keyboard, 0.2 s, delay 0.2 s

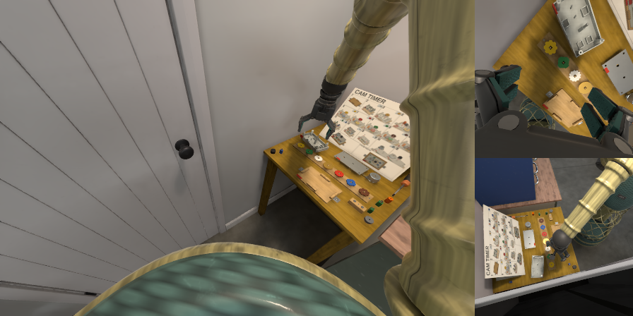R 361 455 611, -1 100 0, 89 0 -46, 112. Camera 1414, 0 72 70, 100 0 0

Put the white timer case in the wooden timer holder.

> d21 f14 w28 q11 x12
